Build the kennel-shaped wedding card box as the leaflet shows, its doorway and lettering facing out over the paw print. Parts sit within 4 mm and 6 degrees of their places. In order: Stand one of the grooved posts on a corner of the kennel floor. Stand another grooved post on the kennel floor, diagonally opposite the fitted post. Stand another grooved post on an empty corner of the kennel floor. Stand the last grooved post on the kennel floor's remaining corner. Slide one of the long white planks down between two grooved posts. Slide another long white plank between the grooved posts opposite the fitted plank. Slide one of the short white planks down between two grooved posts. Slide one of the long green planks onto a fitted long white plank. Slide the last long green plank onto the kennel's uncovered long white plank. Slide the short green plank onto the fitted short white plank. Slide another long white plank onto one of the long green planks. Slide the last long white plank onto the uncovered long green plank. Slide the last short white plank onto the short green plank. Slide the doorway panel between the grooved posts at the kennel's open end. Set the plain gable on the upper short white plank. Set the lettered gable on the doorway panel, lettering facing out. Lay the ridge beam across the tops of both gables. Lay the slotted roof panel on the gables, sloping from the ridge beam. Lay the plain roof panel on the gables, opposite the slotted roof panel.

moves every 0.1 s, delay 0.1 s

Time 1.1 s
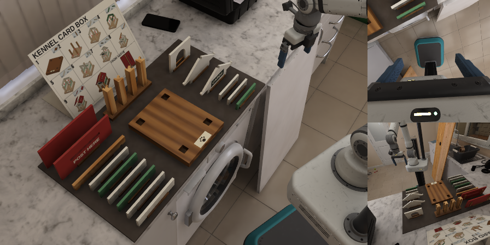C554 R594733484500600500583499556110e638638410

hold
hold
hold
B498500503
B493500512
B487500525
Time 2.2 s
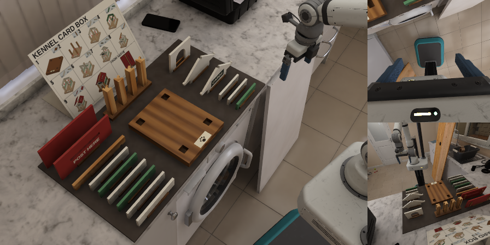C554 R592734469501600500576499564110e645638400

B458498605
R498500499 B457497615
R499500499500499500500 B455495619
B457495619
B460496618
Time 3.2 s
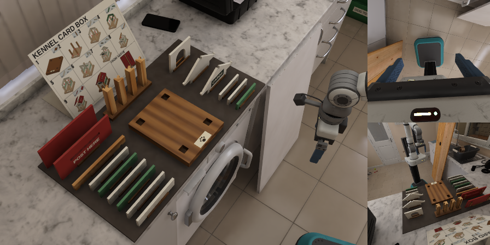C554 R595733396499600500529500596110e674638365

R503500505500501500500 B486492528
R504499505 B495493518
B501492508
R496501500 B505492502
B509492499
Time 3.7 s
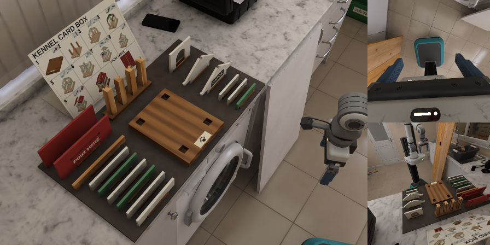C554 R596734384500600501522499598110e679638361

B514491494
B520492493
B525493495
B530493494
B534493493
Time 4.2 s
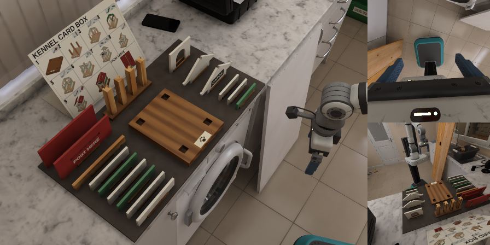C554 R588733392500600501527499596110e669638365

B538494491
B542494489
B544494486
B547495484
B549495482
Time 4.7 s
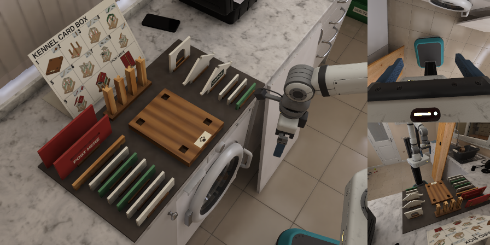C554 R569733406500600501533499594110e648638373

B550495480
R500500501 B550495478
B551494479
B550494480
B549495481
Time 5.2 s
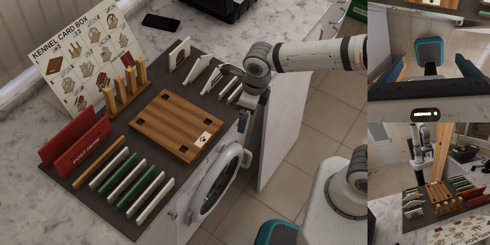C554 R547733426500600501543499591110e623638386

B547495482
B545494483
B542494484
B537494487
B533494490
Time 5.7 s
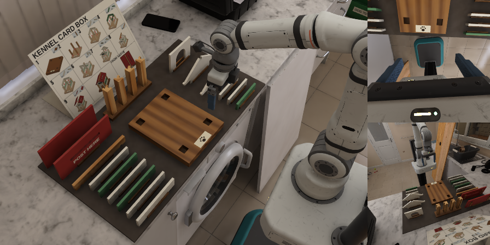C554 R528733447501600501551499586110e600638399

R501500499 B529494495
B524493498
B519493500
B514493503
B509493505
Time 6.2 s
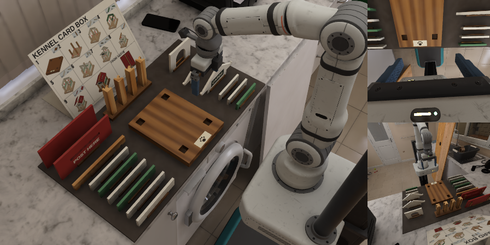C554 R518734459501600501555499583110e588638408

hold
hold
hold
hold
hold
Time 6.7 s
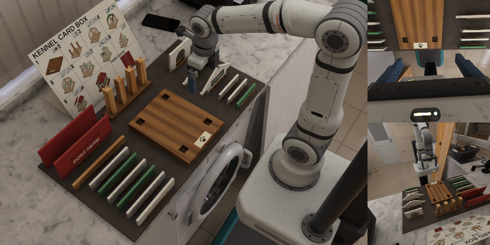C554 R517733460500600501555499583110e586638409

R490504509500500500460 B500500500
R481507519500501500460
R470512530500501500460
R465514535500501500460
R463515536500501500460
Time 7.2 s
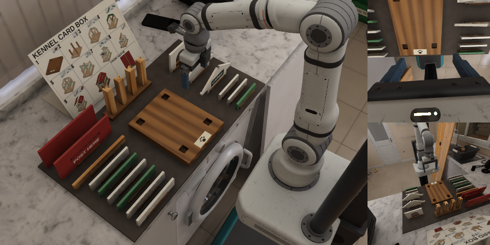C554 R509736468501600500556499583095e577639416

R463516537500501501460
R463516538501501501465
R463516538501501501500
R462516537
R462517536500502501500
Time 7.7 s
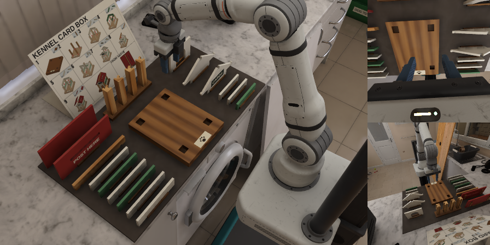C554 R489745488501600500558499582050e555649434

R463518536
R463519537
R464520536501501500500
R467521533
R475520525501501501500
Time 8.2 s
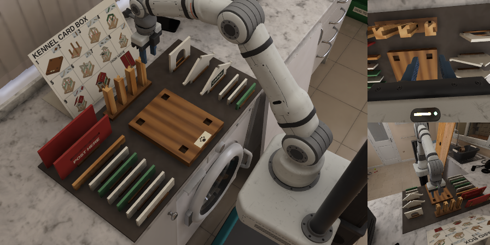C554 R469755507501600500559500580042e537667450

R484517517
R492509508
hold
hold
hold
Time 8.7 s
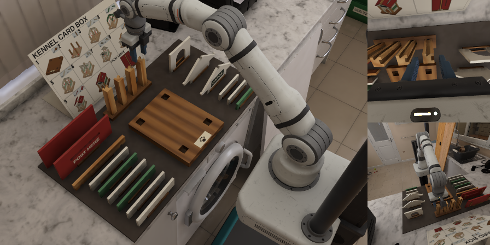C554 R461763515500600501560499580042e529678457

hold
hold
R500513500
R500527500
R500532500
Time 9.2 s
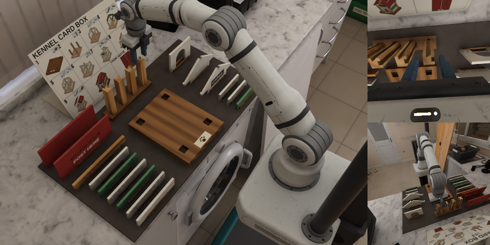C554 R461767515500600501560499580042e529679457

R501527500
R501516499
hold
hold
hold
hold
